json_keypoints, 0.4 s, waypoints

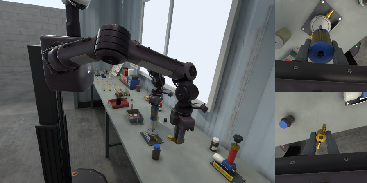R 580 -325 243, 0 0 -100, 19 -98 0, 20. L 533 8 196, 0 0 -100, -57 -82 0, 42. Base. Camera 360 -848 626, 6 94 -32, 100 -4 7
{"right": {"points": [579.3, -324.5, 363.4, 575.9, -305.1, 243.3, 583.5, -344.2, 243.4]}, "left": {"points": [532.9, 7.8, 316.5, 515.3, -17.7, 196.4, 550.9, 33.3, 196.5]}, "base": [0.0, 0.0, 0.000]}

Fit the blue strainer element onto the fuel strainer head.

{"right": {"points": [579.2, -324.5, 363.8, 577.5, -313.7, 243.8, 581.5, -334.7, 243.8]}, "left": {"points": [532.1, 9.1, 266.5, 517.7, -12.7, 146.4, 547.4, 30.7, 146.5]}, "base": [0.0, -0.1, 0.000]}
